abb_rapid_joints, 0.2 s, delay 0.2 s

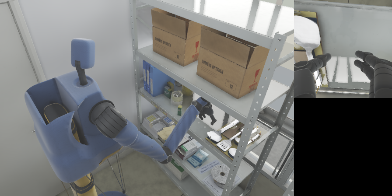R joints 31 8 -10 94 27 -112 -107, 900 -255 1074, 24 -1 -97, 0 100 -1, 69, tips 0 -46 175, 15 45 176, -15 46 177. Torso joints 931. Base. Camera -280 -1053 2371, 46 64 -62, 80 -60 -3
MoveAbsJ [31.4,7.5,-10.5,93.7,26.6,-112.0,-106.9], vmax, fine, tool0;
g_MoveTo 69.5;
Set_thumb [0.0,-46.5,175.5];
Set_index [15.2,45.5,176.4];
Set_middle [-15.2,45.5,176.8];
Set_torso [930.5];
Set_base [0.0,0.0,0.0];

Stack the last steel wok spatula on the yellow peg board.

MoveAbsJ [31.1,7.1,-10.6,94.2,26.7,-112.1,-106.5], vmax, fine, tool0;
g_MoveTo 70.0;
Set_thumb [0.0,-46.1,175.3];
Set_index [15.2,45.8,176.4];
Set_middle [-15.2,45.4,176.6];
Set_base [-0.1,0.1,0.0];
